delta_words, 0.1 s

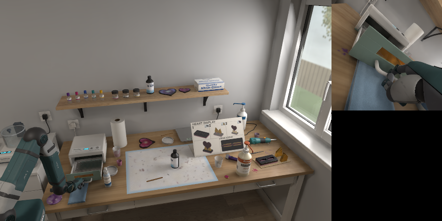R -564 1106 1107, 6 97 22, 28 -23 93, 0, tips 33 78 94, 28 108 122, 5 40 64. Base. Camera 1121, -1 45 89, 100 2 0

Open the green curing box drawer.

R right 2 up 3 near 12 tipnear 1t500500500i501499500m500500500 B500500500
